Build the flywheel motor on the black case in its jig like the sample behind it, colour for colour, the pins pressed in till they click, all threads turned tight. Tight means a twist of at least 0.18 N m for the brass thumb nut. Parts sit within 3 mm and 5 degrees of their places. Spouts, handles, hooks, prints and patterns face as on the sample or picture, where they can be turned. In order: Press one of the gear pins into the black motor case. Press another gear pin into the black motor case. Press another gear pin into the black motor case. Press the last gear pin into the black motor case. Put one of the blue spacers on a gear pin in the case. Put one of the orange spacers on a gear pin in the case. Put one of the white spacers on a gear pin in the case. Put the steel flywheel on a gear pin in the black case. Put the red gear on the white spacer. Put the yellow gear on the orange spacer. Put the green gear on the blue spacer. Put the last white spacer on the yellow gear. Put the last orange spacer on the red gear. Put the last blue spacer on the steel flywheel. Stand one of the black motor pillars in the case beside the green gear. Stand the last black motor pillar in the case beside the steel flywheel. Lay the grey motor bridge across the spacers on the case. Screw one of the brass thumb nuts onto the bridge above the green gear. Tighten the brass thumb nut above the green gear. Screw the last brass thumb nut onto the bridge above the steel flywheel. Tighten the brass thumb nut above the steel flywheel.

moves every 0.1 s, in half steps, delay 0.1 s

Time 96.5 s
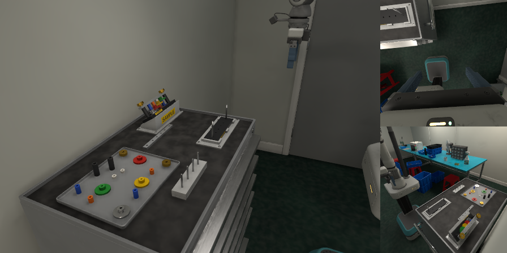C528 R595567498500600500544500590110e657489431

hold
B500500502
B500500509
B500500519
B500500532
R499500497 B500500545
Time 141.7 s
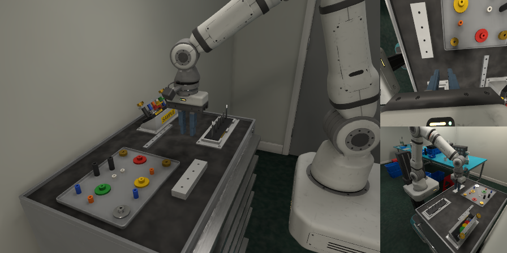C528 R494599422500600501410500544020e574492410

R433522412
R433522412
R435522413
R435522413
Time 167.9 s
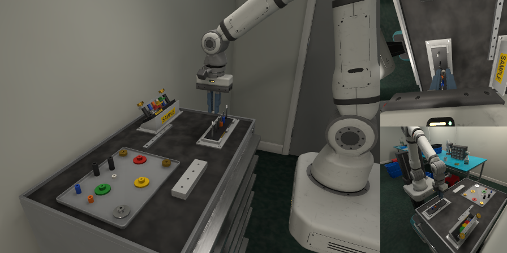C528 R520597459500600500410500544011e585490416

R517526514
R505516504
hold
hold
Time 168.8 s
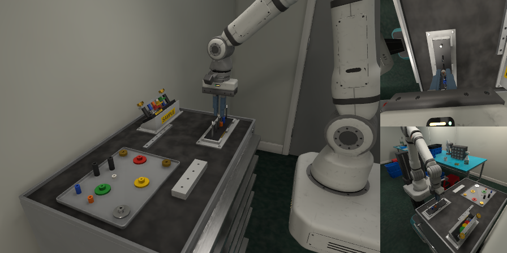C528 R523602462500600500410500544011e585490418

R500510500
R500512500
R500512500
R500510500
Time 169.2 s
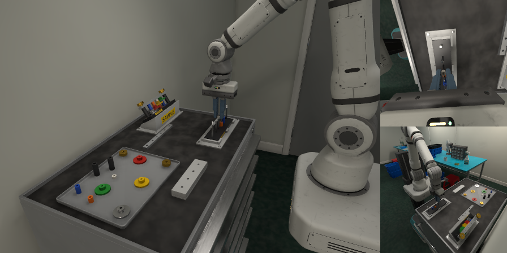C528 R523604462500600500410500544011e584490419

R500510500
R500510500
R500512500
R500512500
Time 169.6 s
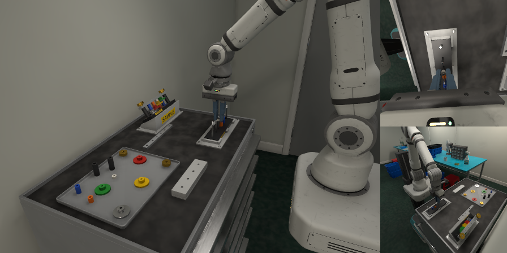C528 R523606462500600500410500544011e583491420

R500512500
R500510500
R501510498
R501510498
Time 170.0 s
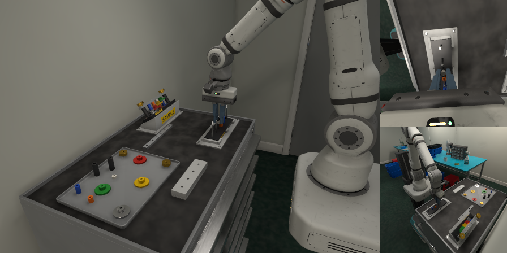C528 R523609462500600500410500544011e581491421

R500512500
R500512500
R500510500
R500510500
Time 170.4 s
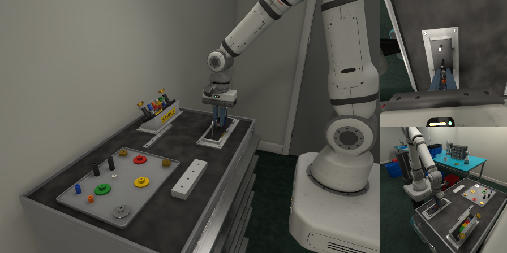C528 R523611462500600500410500544011e580492422

R500512500
R500512500
R500510500
R500508500
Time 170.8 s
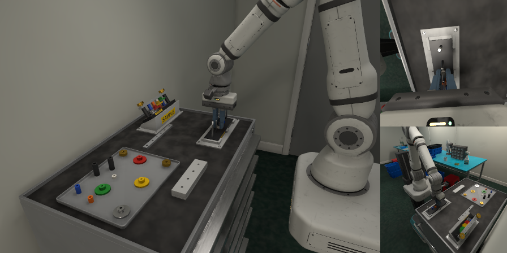C528 R523614462500600500410500544011e579492423

R500506500
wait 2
R502502501500500500510
R502502501500500500509
hold
R500502500
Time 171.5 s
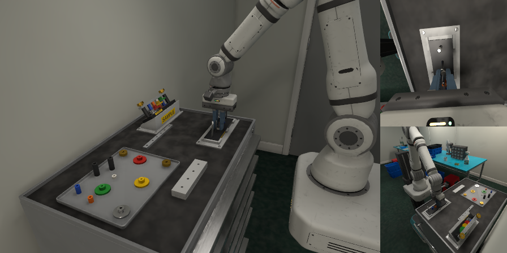C528 R523615462500600500410500544011e578492423

hold
hold
hold
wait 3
R500484500
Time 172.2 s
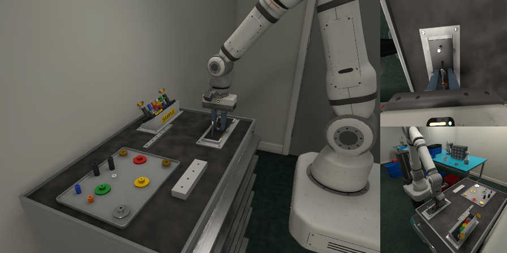C528 R523615462500600500410500544020e578492423

R500462500
R497430495
R491410487500500500505
R477416466
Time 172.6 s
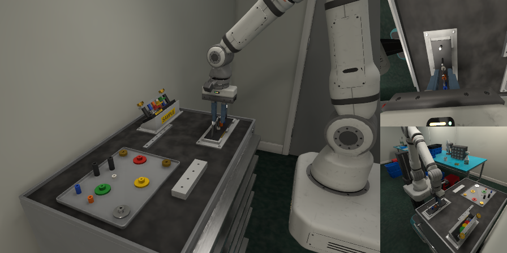C528 R523605462500600500410500544020e582491420

R461436444
R446466425
R439494412
R436512409
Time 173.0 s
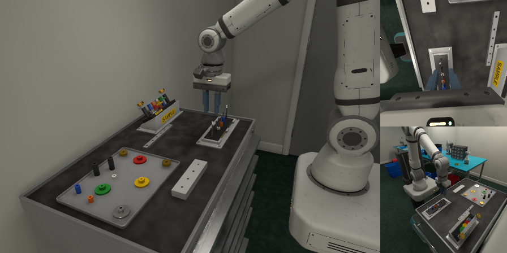C528 R514593449500600501410500544025e587489414

R434518408
R434520408
R436522409
R436522409
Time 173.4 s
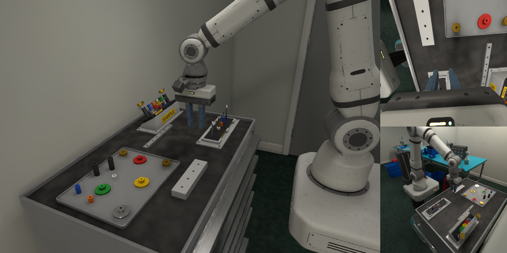C528 R500597430500600501410500544025e579491411

R436520409
R436520409
R436522409
R436522409
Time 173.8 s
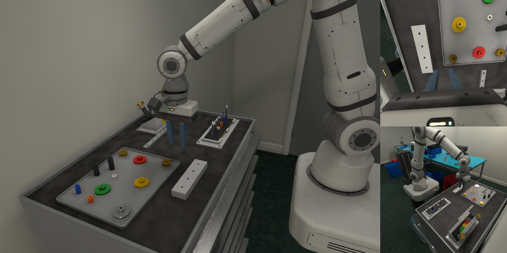C528 R486601411500600501410500544025e567494407

R436520409
R436520409
R436520409
R435520411
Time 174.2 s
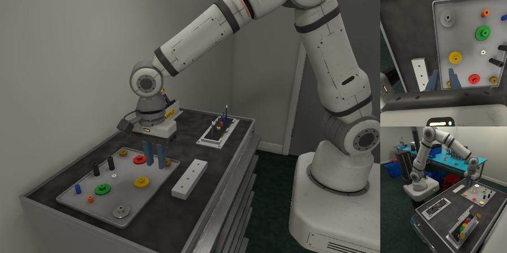C528 R473605391500600501410500544025e554500400

R437522412
R440524417
R448524425
R464520447
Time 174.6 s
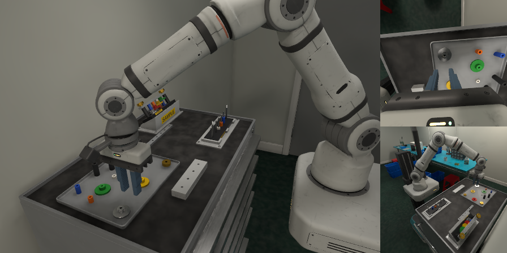C528 R459610373500600501410500544025e542510392

R480516471
R491508489
hold
R500500500
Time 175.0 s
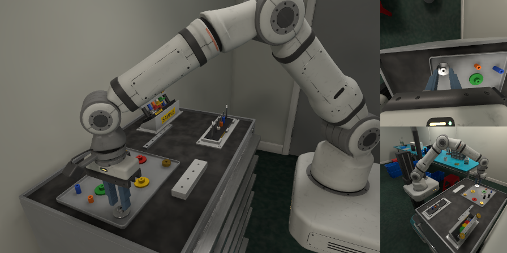C528 R455613367500600500410500544025e537515387

hold
R500502500
R502508501
R502516501
R502518501
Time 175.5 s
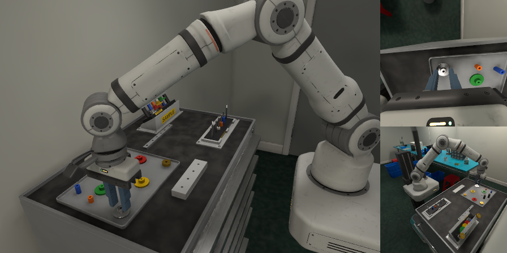C528 R455614367500600500410500544025e536515387

R500516500
R500510500
hold
hold
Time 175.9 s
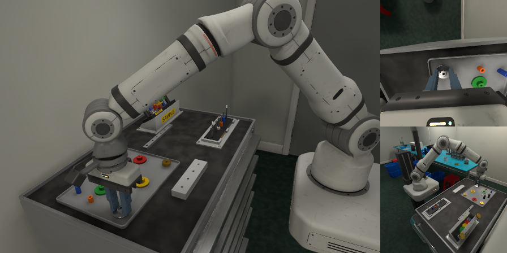C528 R455617367500600500410500544025e535516387

R502500501500500500475
hold
R500498500
hold
hold
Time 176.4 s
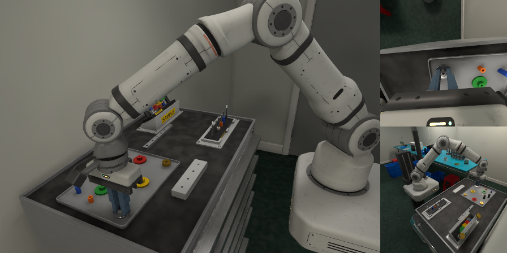C528 R455617368500600500410500544014e535516387

hold
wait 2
R502486501
R505472506
R519464527
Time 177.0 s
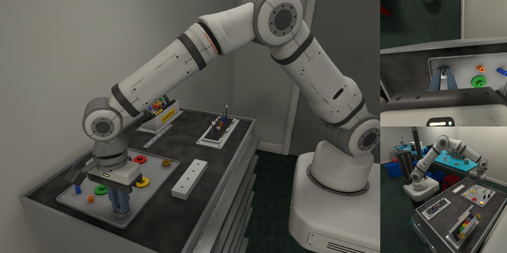C528 R455615368500600500410500544014e536516387

R538466554
R552468575
R560472583
R563476587
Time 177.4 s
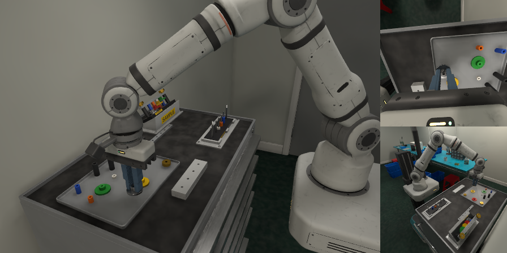C528 R464608380500600500410500544014e544508393

R563476588
R565476589
R565478589
R563478587
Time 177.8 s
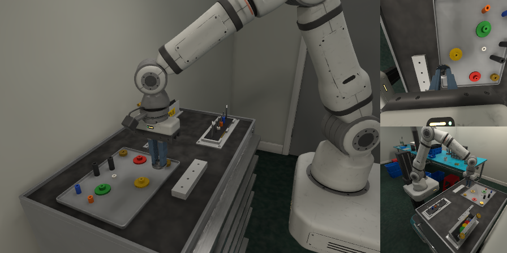C528 R478604398500600500410500544014e556499401

R563476587
R563476588
R565476589
R563478588
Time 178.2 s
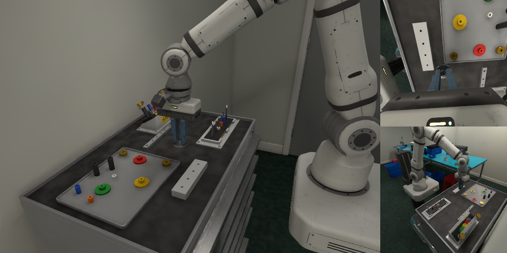C528 R491599417500600500410500544014e569493408

R563478588
R563478588
R565478589
R565482589
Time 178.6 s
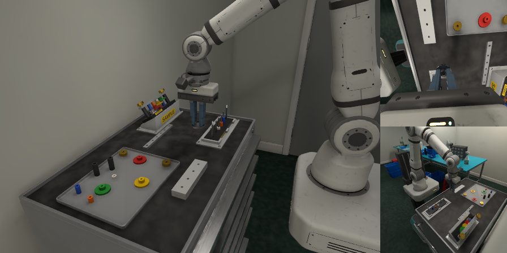C528 R505594435500600500410500544014e581490411

R561492588
R555512580
R544530566
R527536542
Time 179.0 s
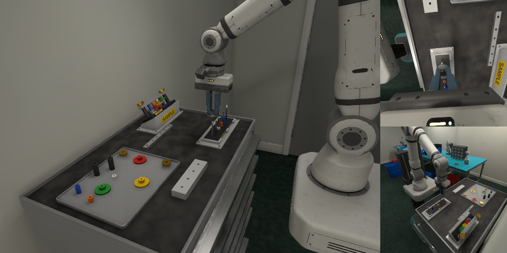C528 R518595452500600500410500544014e588489413

R511530518
R501516504
R500506500
hold
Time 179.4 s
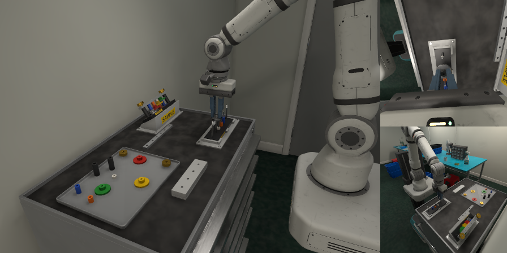C528 R520600456500600500410500544014e586490416

hold
hold
R500502500
R501506498
R501508498
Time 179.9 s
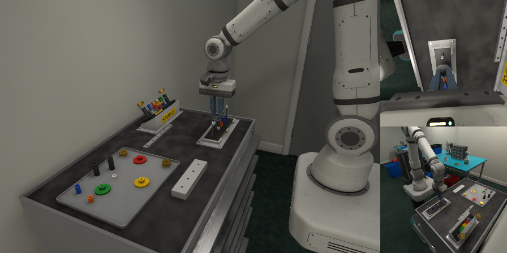C528 R521601456500600500410500544014e586490416

R500510500
R500510500
R500510500
R500510500
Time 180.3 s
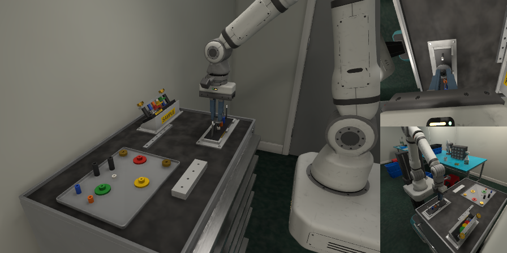C528 R521603456500600500410500544014e585490417

R500512500
R500512500
R500510500
R500510500
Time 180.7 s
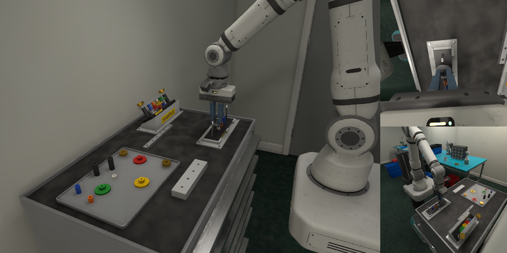C528 R521605456500600500410500544014e583490417

R500510500
R500510500
R500510500
R500512500
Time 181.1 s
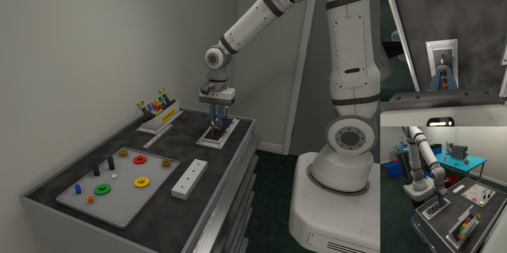C528 R521608456500600500410500544014e582491418

R500512500
R500510500
R500510500
R500510500
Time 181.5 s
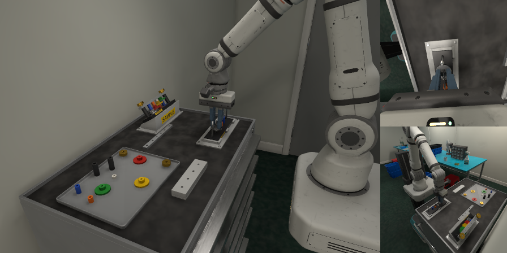C528 R521610456500600500410500544014e580491419

R500510500
R502510501
R502510501
R500508500
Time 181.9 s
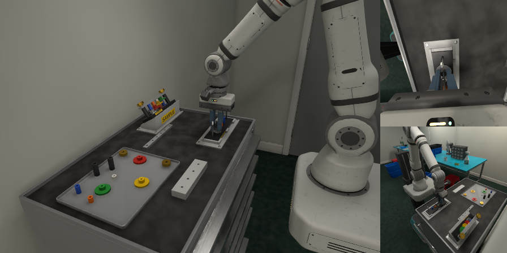C528 R521612456500600500410500544014e579492420

R500506500
hold
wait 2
R500500500500500500512
hold
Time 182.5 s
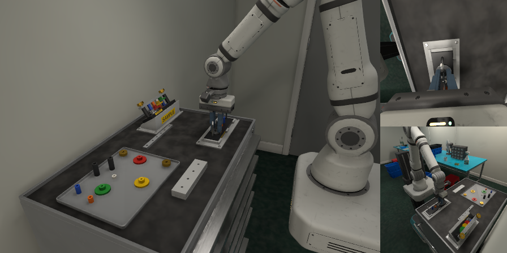C528 R521614456500600500410500544014e578492420

hold
hold
hold
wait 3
R500484500
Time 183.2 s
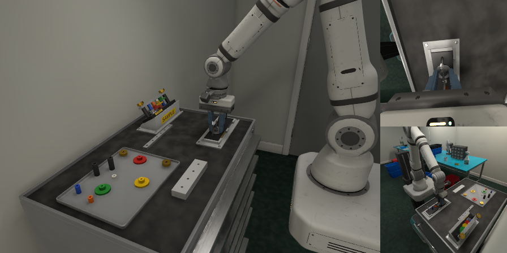C528 R520614456500600500410500544026e578492420

R500466500
R499438497
R492418493
R474420484
